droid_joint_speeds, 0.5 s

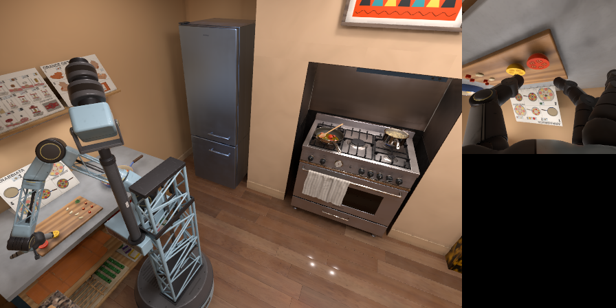R joints -36 43 34 114 -80 66 59, 505 459 89, 62 -26 -74, 42 90 3, 59, tips 0 -43 176, 30 124 157, 0 40 178, -30 125 157. Torso joints 489. Base. Camera -881 619 1288, 41 -71 -57, -87 -50 0

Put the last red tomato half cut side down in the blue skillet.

[-0.02, 0.04, -0.03, 0.00, -0.04, -0.01, 0.04, 0.61, 0.000, 0.000, 0.000, 0.000, 0.000, 0.000, 0.000, 0.000, 0.000, 0.000, 0.000, 0.000, 0.000, 0.000, 0.000, 0.000]
